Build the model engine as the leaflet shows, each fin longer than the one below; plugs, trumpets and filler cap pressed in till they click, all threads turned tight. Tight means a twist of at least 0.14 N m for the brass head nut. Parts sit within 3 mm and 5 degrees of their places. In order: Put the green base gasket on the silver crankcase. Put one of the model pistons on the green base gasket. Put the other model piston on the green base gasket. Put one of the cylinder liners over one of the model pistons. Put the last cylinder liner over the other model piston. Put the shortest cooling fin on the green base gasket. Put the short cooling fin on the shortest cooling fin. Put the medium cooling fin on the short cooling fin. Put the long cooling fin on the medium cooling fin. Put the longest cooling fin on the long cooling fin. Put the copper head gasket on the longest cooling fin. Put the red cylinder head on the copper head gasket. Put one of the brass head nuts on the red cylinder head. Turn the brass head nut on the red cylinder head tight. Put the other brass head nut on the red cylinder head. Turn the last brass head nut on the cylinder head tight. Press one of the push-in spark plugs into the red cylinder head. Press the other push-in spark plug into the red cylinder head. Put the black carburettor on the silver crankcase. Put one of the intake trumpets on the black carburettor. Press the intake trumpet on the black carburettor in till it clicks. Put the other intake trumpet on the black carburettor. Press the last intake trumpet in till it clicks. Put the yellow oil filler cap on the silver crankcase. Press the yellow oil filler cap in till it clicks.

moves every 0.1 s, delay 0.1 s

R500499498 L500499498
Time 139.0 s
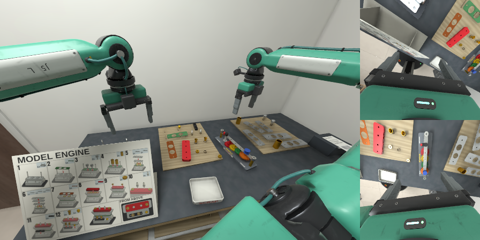C534 R577567375500600499585500553110e633516301 L462559331500600500584500554110e394517269 E468533

L497499495
L493499490
L487499482
L481499473
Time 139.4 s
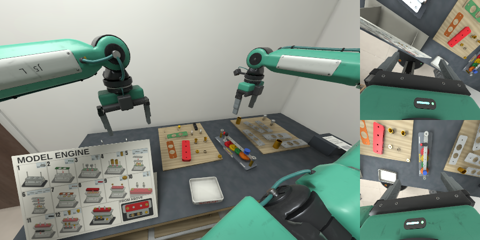C534 R577567375500600499585500553110e633516301 L460559329500600500584500554110e392517268 E468533

L474499465
L468499457e466501467
L465499453e464502461
L465500451e465506458
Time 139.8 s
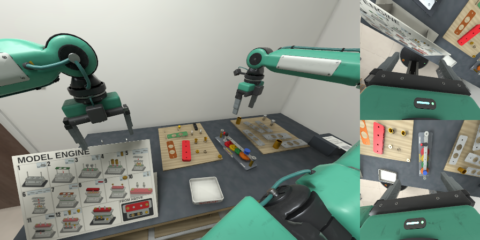C534 R577567375500600499585500553110e633516301 L448559313500600501584499554110e379517256 E468533

L467503454e469508459
L469505458
L474505465
L480506472
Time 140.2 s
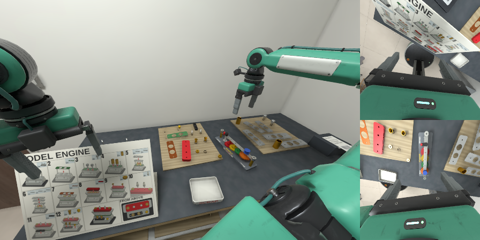C534 R577567375500600499585500553110e634516301 L434561294500600501584499554110e365520238 E468533

L486505480
R500499499 L491503486
L495501491
hold
